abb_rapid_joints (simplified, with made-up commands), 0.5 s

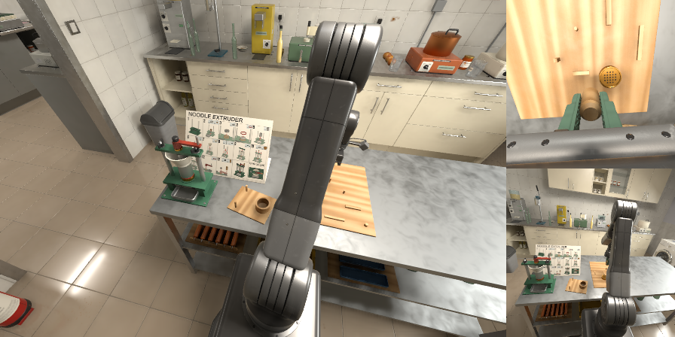R joints 9 43 84 0 53 82, 559 -145 167, 0 0 -100, -100 2 0, 25. Torso joints 538. Base. Head 13 45. Camera -88 18 762, 69 16 -71, 23 -97 0
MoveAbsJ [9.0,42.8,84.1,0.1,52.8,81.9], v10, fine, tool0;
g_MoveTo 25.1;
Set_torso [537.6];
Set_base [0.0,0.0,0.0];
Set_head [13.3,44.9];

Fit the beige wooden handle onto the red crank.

MoveAbsJ [-7.1,32.6,90.1,-0.1,57.0,97.6], v400, fine, tool0;
g_MoveTo 0.0;
Set_base [-0.1,0.0,0.0];
